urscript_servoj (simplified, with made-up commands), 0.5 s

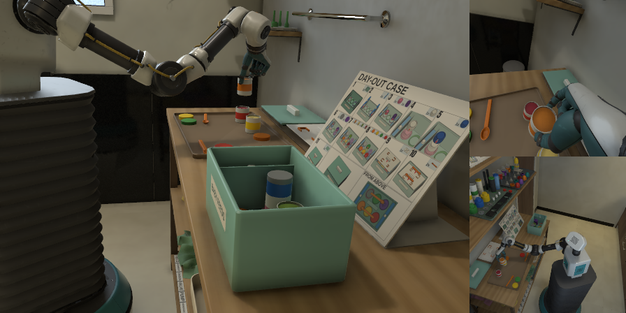R joints 56 21 78 46 -97 -4, 637 -284 956, -9 33 -94, 96 29 1, 29, tips 15 16 124, 15 75 125, 6 45 62, -10 42 56, -22 42 51. Torso joints 274. Base. Camera -384 -1276 1186, 66 67 -34, 72 -69 4
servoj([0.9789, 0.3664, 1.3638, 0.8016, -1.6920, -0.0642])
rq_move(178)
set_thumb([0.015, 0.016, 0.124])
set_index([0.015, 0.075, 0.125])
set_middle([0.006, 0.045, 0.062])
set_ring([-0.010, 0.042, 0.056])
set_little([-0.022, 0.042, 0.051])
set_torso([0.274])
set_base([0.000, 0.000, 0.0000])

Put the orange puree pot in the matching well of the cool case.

servoj([0.9953, 0.6588, 1.3122, 1.1953, -1.8536, -0.2985])
rq_move(219)
set_thumb([0.016, 0.034, 0.121])
set_index([0.017, 0.058, 0.122])
set_middle([0.006, 0.045, 0.063])
set_ring([-0.010, 0.043, 0.056])
set_little([-0.021, 0.041, 0.051])
set_base([0.000, 0.000, 0.0004])
